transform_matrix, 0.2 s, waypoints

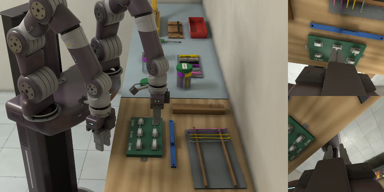R 306 -168 117, 0 0 -100, 0 -100 0, 24. L 351 107 82, 0 0 -100, 50 -87 -1, 5. Base. Camera 1016 -1020 920, -47 73 -49, 84 54 0
right matrix: 1.000 0.000 0.005 0.306 0.000 -1.000 0.005 -0.168 0.005 -0.005 -1.000 0.117; gripper: 0.024
left matrix: 0.866 0.499 -0.004 0.351 0.499 -0.866 0.004 0.107 -0.001 -0.006 -1.000 0.082; gripper: 0.005
base: 0.000 0.000 0.000

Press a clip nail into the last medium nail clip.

right matrix: 1.000 0.000 0.005 0.306 0.000 -1.000 0.005 -0.167 0.005 -0.005 -1.000 0.117
left matrix: 0.866 0.499 -0.003 0.351 0.499 -0.866 0.003 0.108 -0.001 -0.005 -1.000 0.081; gripper: 0.000
